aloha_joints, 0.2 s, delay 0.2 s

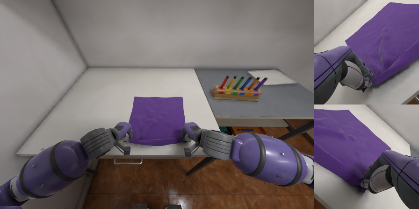R joints 54 57 -68 135 13 -72 67, 374 -139 828, 0 0 -100, 98 18 0, 0, tips 18 46 123, 22 57 127, 4 46 125, -13 47 121. L joints 33 48 -43 135 12 -77 51, 375 141 829, 0 0 -100, -99 16 0, 0, tips 15 -39 125, 24 -51 126, 6 -51 125, -11 -43 56. Torso joints 445. Base. Head 0 49. Camera 159 0 1326, 66 0 -75, 0 -100 0
[0.567, 0.834, -0.747, 2.357, 0.207, -1.347, 0.893, 0.00, 0.015, -0.039, 0.125, 0.024, -0.051, 0.126, 0.006, -0.051, 0.125, -0.011, -0.043, 0.056, 0.941, 0.997, -1.194, 2.357, 0.221, -1.263, 1.175, 0.00, 0.018, 0.046, 0.123, 0.022, 0.057, 0.127, 0.004, 0.046, 0.125, -0.013, 0.047, 0.121, 0.445, 0.000, 0.000, 0.000, 0.002, 0.850]

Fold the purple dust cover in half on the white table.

[0.584, 0.830, -0.762, 2.325, 0.211, -1.325, 0.892, 0.00, 0.023, -0.086, 0.095, 0.016, -0.026, 0.113, 0.003, -0.029, 0.111, -0.011, -0.043, 0.056, 0.943, 0.986, -1.196, 2.326, 0.224, -1.244, 1.167, 0.00, 0.022, 0.085, 0.096, 0.019, 0.024, 0.110, 0.006, 0.033, 0.116, -0.013, 0.047, 0.122, 0.446, 0.000, 0.000, 0.000, 0.002, 0.850]
